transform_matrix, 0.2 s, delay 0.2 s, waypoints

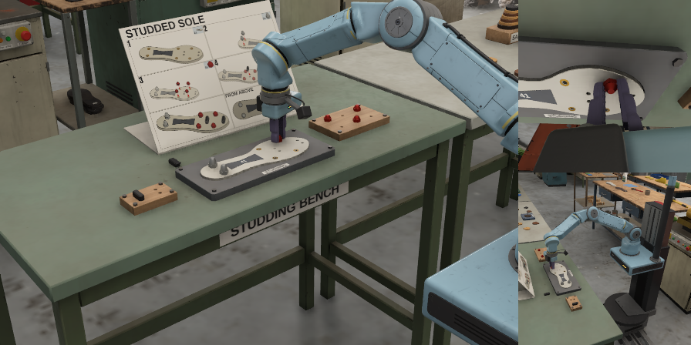R 720 97 918, 0 0 -100, 27 -96 0, 16. Base. Camera -480 1065 1608, 71 -54 -45, -62 -79 -3
matrix: 0.962 0.272 -0.001 0.720 0.272 -0.962 0.000 0.097 -0.001 0.000 -1.000 0.918; gripper: 0.016
base: 0.000 0.000 0.000

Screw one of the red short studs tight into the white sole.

matrix: 0.824 -0.567 -0.001 0.727 -0.567 -0.824 0.001 0.096 -0.001 0.000 -1.000 0.918; gripper: 0.001
